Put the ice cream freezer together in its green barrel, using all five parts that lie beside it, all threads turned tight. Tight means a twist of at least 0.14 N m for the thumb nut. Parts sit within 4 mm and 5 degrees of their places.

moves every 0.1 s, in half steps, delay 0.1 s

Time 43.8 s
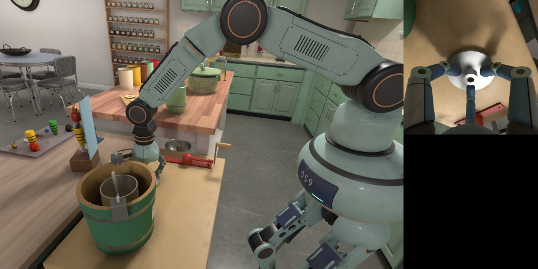C526 R459621396500600500486500599037t500473633i522513632m477513632e520497391

Ri496498500m504498500
Rt500503500i496497500m504497500
Rt500503500m504497500
Rt500503500i496497500m504497500
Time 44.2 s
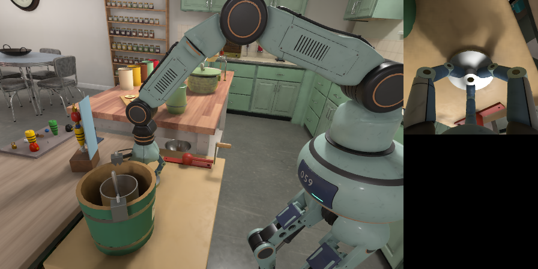C526 R459621396500600500486500599025t500480633i518510632m482510633e520497391

Rt500501500i500500501m504498500
Rt500499500m501500500
Rt500507495i490494493m510495493
Rt500513491i482489486m517490486
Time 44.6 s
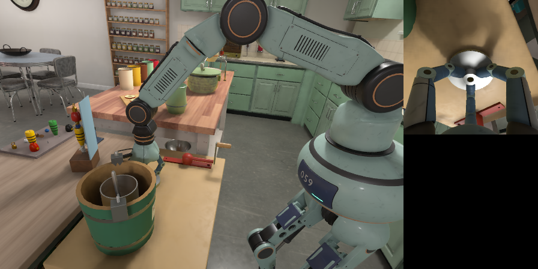C526 R459621396500600500486500599022t500480633i517510633m485509633e520497391

Rt500514491i482489485m517490486
hold
Rt500513492i483490487
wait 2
R500480500
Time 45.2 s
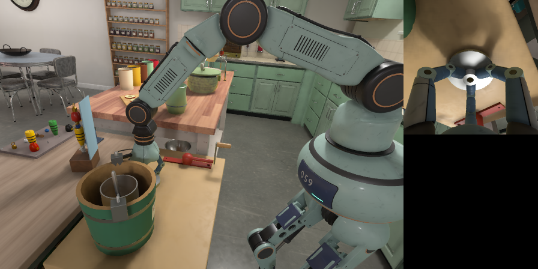C526 R459621396500600500486500599019t500482632i515509632m486508632e520497391

R500458500500498500500
R500432496500492500500
R500410492500486500500t500514491i481489485m517489485
R499392486500476500500t500516489i479488482m519487482
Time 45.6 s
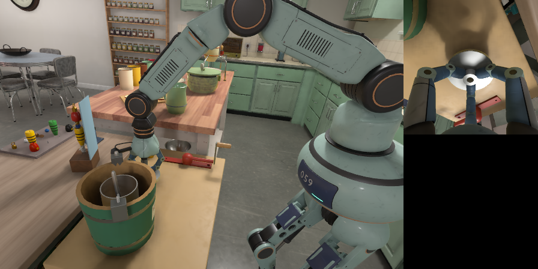C526 R459613396499600500484500599019t500482632i515509632m486509632e522491391

R499384478500470500500t500517488i477487480m521486480
R500382464500466498500t500518487i476486479m523486479
R500386452500462498500
R499392438500460498500
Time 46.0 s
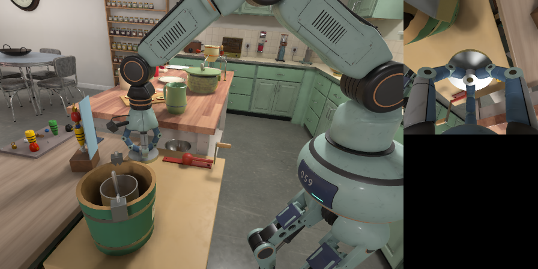C526 R459589391499600500464500593019t500482632i515509632m486508632e530476388

R500402426500462498500
R500424414500468498500
R501442408498472500500
R500480420498480500500
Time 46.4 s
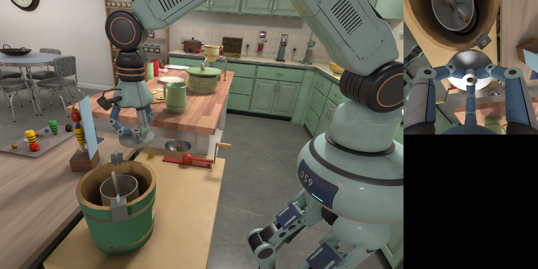C526 R459568376500600500439500579019t500482632i515509632m486508632e537467381

R499512440500486500500
R500532468
R501534488
R500522498
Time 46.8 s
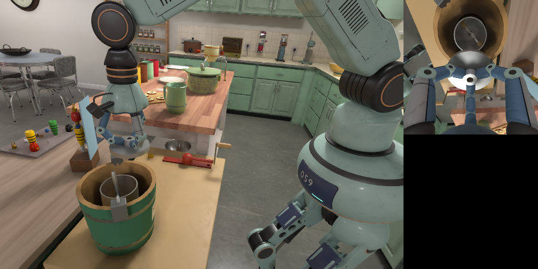C526 R459568362500600500431500572019t500482632i515509632m486508632e537468375

R500508500
hold
hold
hold
R493500482
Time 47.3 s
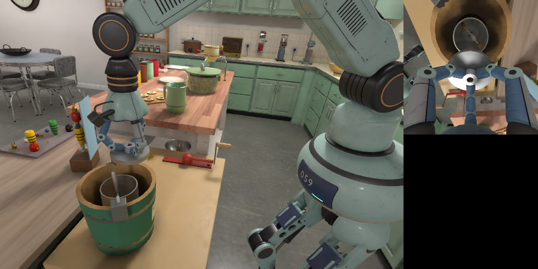C526 R459571362500600500431500572019t500482632i515509632m486508632e536469375

R484500461
R477502447i477486478m522485478
R473504443498498500500
R480514455
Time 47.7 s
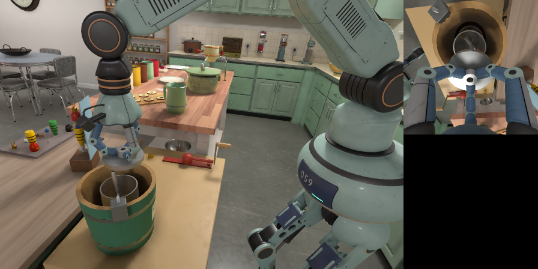C526 R457571355500600500431500572019t500482632i515509632m486508632e534473372

R489524473500500500500
R497532490
R500536498
R508540504
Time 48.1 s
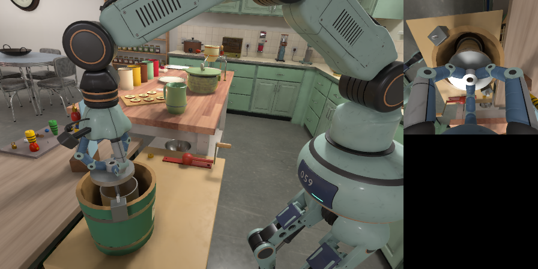C526 R454576348500600499430501572019t500481632i515509632m486508632e531479369

R512542505
R510534504
R504522502
R500512500
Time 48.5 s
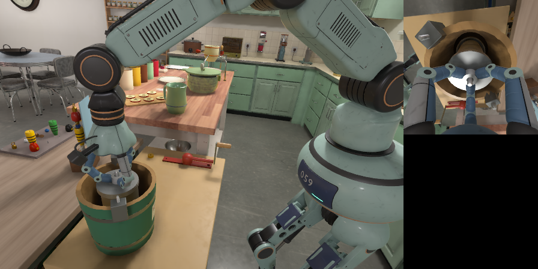C526 R455584349500600499430501572019t500481632i515509632m486508632e530481369

R500504500
hold
hold
hold
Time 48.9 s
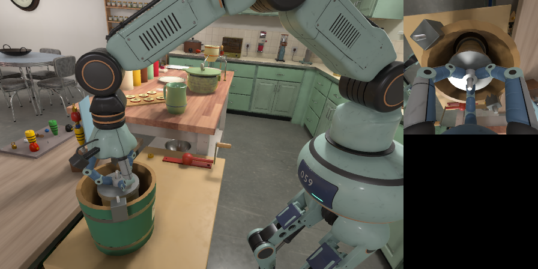C526 R455585349500600499430501572019t500482632i515509632m486508632e529481368

R500504500
R500510500
R500514500
R500514500
R500516500
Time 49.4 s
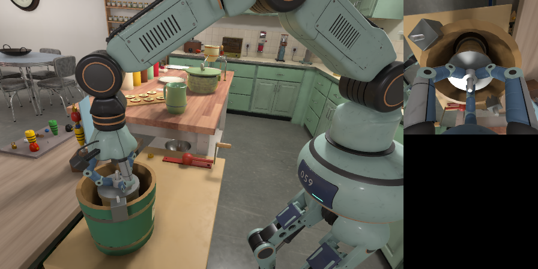C526 R456586349500600499431501572019t500482632i515509632m486508632e529482368

R500520500
R500524500
R500528500m523487479
R500532500
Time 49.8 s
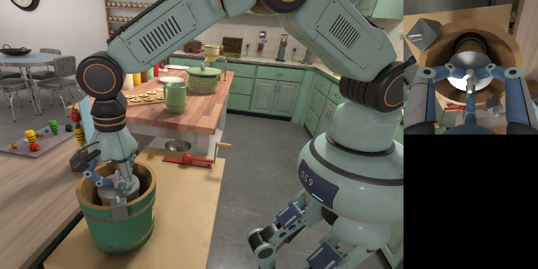C526 R455587349500600499430500572019t500481631i515509631m485508631e529482368

R500536500
R500540500
R500544500
R496502500500500500500i477487482m523487482
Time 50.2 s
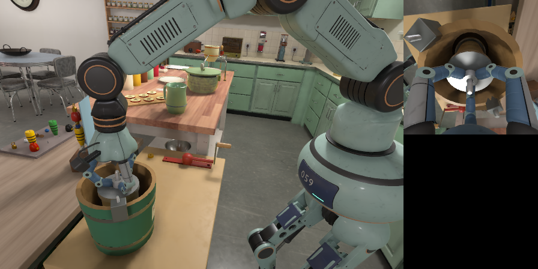C526 R455587349499600499431500572020t500481630i516509630m485508630e529483368

hold
Ri476487480m523487480
hold
hold
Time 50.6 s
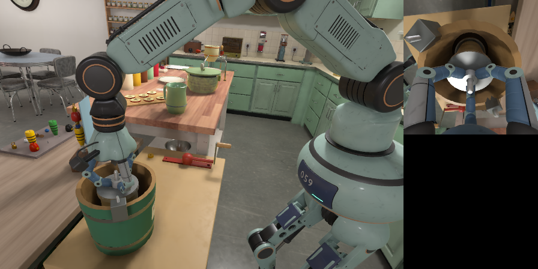C526 R455587349499600499431500572019t500481631i515509631m485508631e529482368

hold
R498506500t500515490i480489484m520489484
R498508500t500506497i492495495m508495495
Rt500499500i501500500m499500500
Rt500497500i502501500m498501500
Rt500495500i504503500m496503500
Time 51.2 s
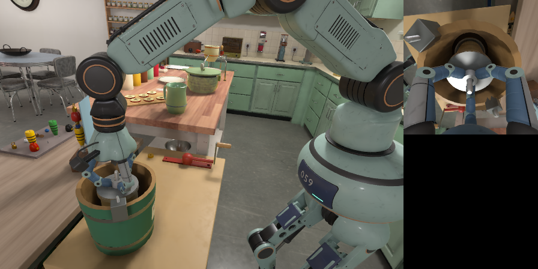C526 R455587349499600499431500572021t500480631i516509631m485508630e529482368

R500502500t500486503i514509505m485509505
R500486500t500482505i517510506m482511506
R500466500t500483505i517510506m482511506
R498446500t500495503i509505503m491505503
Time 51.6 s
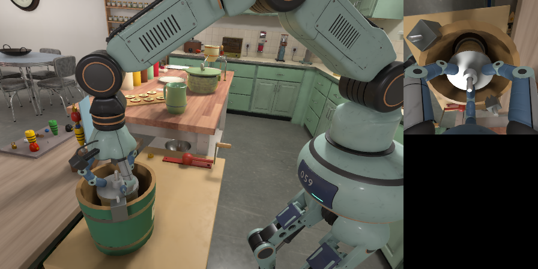C526 R455585349499600499431500572052t500465634i529517635m471517635e529482369

R500432502t500502501i500499500m500499500
R507442516500502502500t500505500i496498499m504497499
R518456535500504506500i496498499
R531474566497506512500
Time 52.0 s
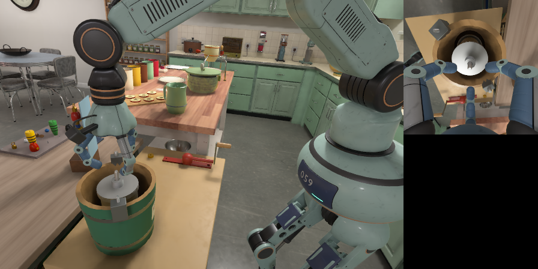C526 R456573352498600499431499573056t500465636i532518636m468518636e533475370

R544486590497508516500
R553498609497512518500m501500500
R554508613499516518500
R554516615501518518500
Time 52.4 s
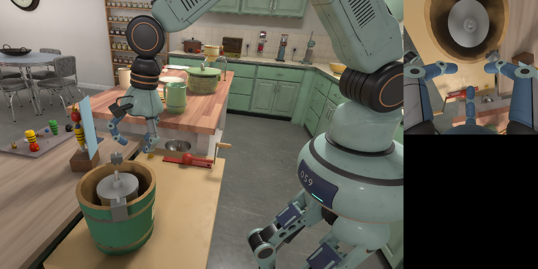C526 R465571372485599497437493578054t500465636i530518636m470517636e543461379

R552522613501520514500
R552526613502520508500
R552532613502520500500
R551538611502520492500
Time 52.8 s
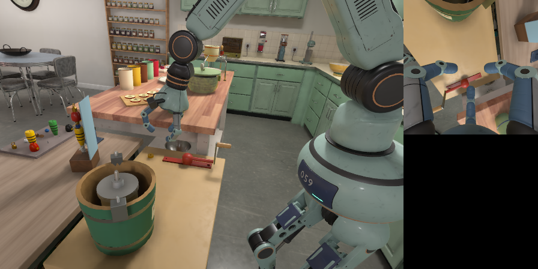C526 R476576397476597500450487586054t500465636i530518636m470517636e551453388

R549544609503518486500
R545554602501516482500
R541564596497514480500
R532574576495512480500
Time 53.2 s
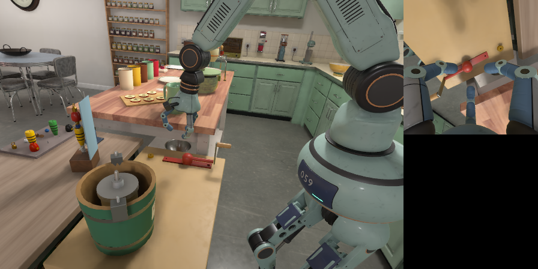C526 R486586420486599503461492592054t500465636i530518636m470517636e548456397

R522574549497508482500
R511562523499504486500
R502542506498500492500
R500522500498500496500
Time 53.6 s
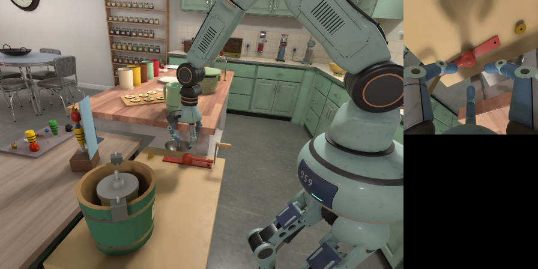C526 R490601429499600500465499594054t500465636i530518636m470517636e539467406

R500508500
hold
hold
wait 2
R502514498
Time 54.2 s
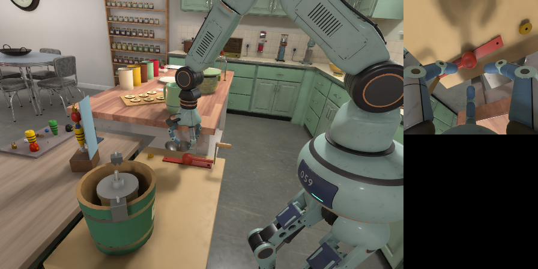C526 R490602429500600500465500594054t500465636i530518636m470517636e537470407

R502530496
R502548496
R502562498
R502560500
